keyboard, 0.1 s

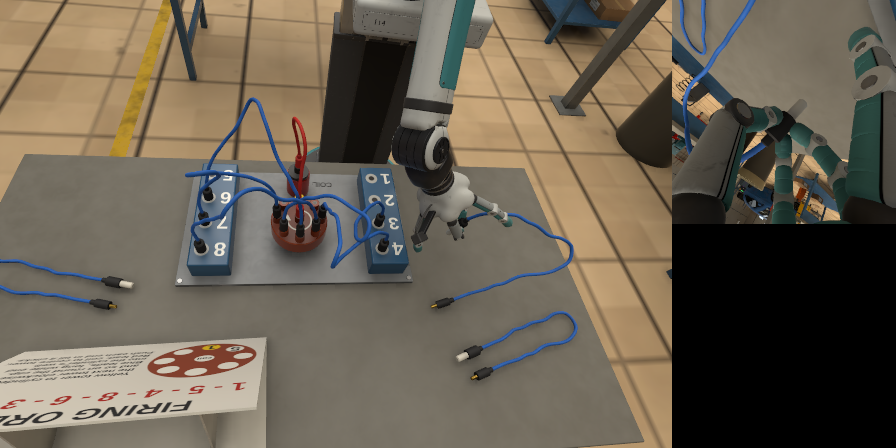R 321 603 409, 57 82 0, -4 3 100, 16, tips 0 -16 146, 89 -29 146, 8 11 145, -11 14 147, -89 -29 145. Base. Camera 1537, 10 84 54, 99 -12 0

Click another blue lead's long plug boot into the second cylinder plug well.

> a4 r6 w14 i1 e6 l1 x15
